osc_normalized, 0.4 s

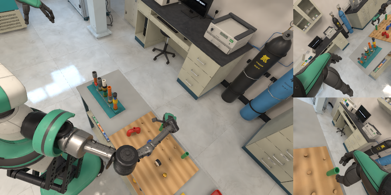R 375 -670 129, 0 0 -100, 100 5 0, 37, tips 15 21 124, 24 73 125, 6 73 125, -10 40 66, -22 39 59. L 480 133 565, 0 0 -100, -62 78 0, 96, tips 15 12 123, 21 -106 124, 4 -106 125, -13 -107 122, -28 -104 102. Base. Camera -155 -541 1111, 57 4 -82, 27 -95 15

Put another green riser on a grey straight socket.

[0.009, 0.001, -0.161, 0.001, 0.000, -0.007, 0.46, -0.001, 0.036, 0.000, 0.000, -0.032, 0.000, 0.000, -0.037, 0.000, 0.000, 0.000, 0.000, 0.000, 0.000, 0.000, 0.000, 0.000, 0.000, 0.000, 0.000, 0.000, -1.00, 0.000, 0.000, 0.000, 0.000, 0.000, 0.000, 0.000, 0.000, 0.000, 0.000, 0.000, 0.000, 0.000, 0.000, 0.000, 0.000, 0.000, 0.000]
